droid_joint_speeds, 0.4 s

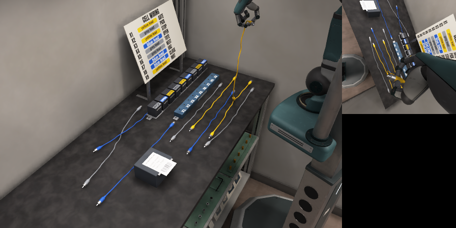R joints -7 -7 99 82 -37, 399 34 479, -35 -41 -84, 63 57 -54, 2, tips 17 33 107, 25 54 109, 6 46 62. Torso joints 730. Base. Camera -352 1096 1027, 59 -50 -63, -64 -77 0

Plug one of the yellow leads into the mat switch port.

[-0.09, 0.07, -0.07, 0.00, 0.00, 1.00, 0.002, 0.002, -0.003, 0.000, 0.000, 0.000, 0.000, 0.000, 0.000, 0.000, 0.000, 0.000, 0.000]
